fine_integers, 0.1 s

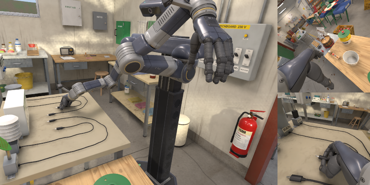R 467 -448 3, 49 -13 -86, -27 -96 -1, 1, tips 17 34 106, 19 57 107, 6 44 71, -10 40 63, -21 39 57. L 359 449 459, 4 1 -100, -52 -85 -3, 96, tips 15 12 123, 21 -106 124, 4 -106 125, -13 -107 122, -28 -104 102. Base. Camera 760 668 555, -62 -69 -36, -76 65 7
46692,-44800,277,29393,-4049,8082,102,1731,3403,10565,1857,5653,10714,617,4357,7104,-1006,4005,6291,-2101,3908,5659,35874,44873,45943,-30031,8520,-529,9600,1505,1200,12308,2107,-10565,12424,399,-10619,12530,-1252,-10691,12154,-2811,-10438,10222,0,0,0

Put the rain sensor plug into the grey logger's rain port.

47587,-43884,3027,29405,-3989,8085,0,1833,4051,10267,1958,5003,10417,614,4355,6881,-1010,4011,6072,-2075,4017,5444,35874,44865,45952,-30032,8521,-547,9600,1505,1200,12308,2107,-10565,12424,398,-10619,12530,-1252,-10691,12154,-2811,-10438,10222,-2,-2,0
